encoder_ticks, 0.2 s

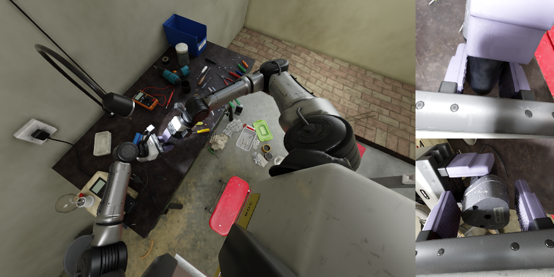R joints 40 60 -64 125 62 -39 87, 433 -164 121, 36 66 -66, -31 -59 -75, 68. L joints 52 9 -71 79 98 -65 114, 450 -134 87, -38 -71 -59, -88 47 0, 39. Torso joints 348. Camera 189 -48 681, 19 -31 -93, -86 -51 0
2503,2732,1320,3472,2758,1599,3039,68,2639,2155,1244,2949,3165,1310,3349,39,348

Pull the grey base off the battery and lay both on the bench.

2503,2732,1320,3471,2758,1598,3039,28,2640,2155,1245,2949,3166,1310,3348,0,348
